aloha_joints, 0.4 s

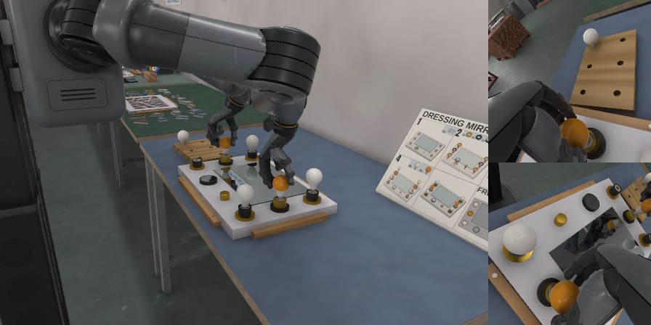R joints 66 55 -84 110 79 -59 -37, 501 -109 108, 17 -38 -91, -22 89 -41, 53, tips 16 12 123, 27 82 124, 6 81 125, -13 41 66. L joints 62 58 -81 103 83 -100 -164, 496 257 108, 11 -6 -99, 72 -68 12, 36, tips 17 -17 124, 26 -70 124, 6 -68 124, -14 -43 56. Torso joints 740. Base. Camera 19 -869 507, 41 84 -36, 90 -44 1
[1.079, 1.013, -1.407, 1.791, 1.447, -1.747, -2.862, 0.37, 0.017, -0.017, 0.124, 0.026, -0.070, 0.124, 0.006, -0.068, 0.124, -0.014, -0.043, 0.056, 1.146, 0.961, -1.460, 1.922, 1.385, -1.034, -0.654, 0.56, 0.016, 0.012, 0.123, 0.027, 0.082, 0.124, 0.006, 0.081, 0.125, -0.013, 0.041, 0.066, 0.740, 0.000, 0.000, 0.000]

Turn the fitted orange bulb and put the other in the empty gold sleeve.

[1.080, 1.021, -1.425, 1.818, 1.405, -1.742, -2.923, 0.22, 0.019, -0.037, 0.120, 0.025, -0.060, 0.122, 0.006, -0.061, 0.122, -0.013, -0.043, 0.056, 1.193, 0.932, -1.472, 1.891, 1.573, -1.177, -1.550, 0.56, 0.016, 0.012, 0.123, 0.027, 0.082, 0.124, 0.006, 0.082, 0.124, -0.013, 0.041, 0.066, 0.739, 0.000, 0.000, 0.000]
